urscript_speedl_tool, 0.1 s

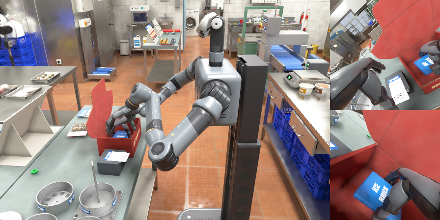R -277 790 1318, 0 100 0, -100 0 9, 85, tips 17 -5 124, 28 97 125, 6 97 125, -17 97 121. L -223 625 1115, 0 100 0, 100 0 -2, 96, tips 17 13 122, 29 -106 123, 6 -107 125, -18 -107 121. Base. Camera 852, -1 43 90, 100 2 0

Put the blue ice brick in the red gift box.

speedl(in_tool([0.001, 0.004, 0.089, 0.00, 0.00, 0.00]), a=5) # right
rq_move(67) # right
set_thumb([0.000, 0.000, 0.000]) # right
set_index([0.000, 0.000, 0.000]) # right
set_middle([0.000, 0.000, 0.000]) # right
set_ring([0.000, 0.000, 0.000]) # right
speedl(in_tool([0.000, 0.000, 0.000, 0.00, 0.00, 0.00]), a=5) # left
rq_move(0) # left
set_thumb([0.000, 0.000, 0.000]) # left
set_index([0.000, 0.000, 0.000]) # left
set_middle([0.000, 0.000, 0.000]) # left
set_ring([0.000, 0.000, 0.000]) # left
set_base([0.000, 0.000, 0.00])
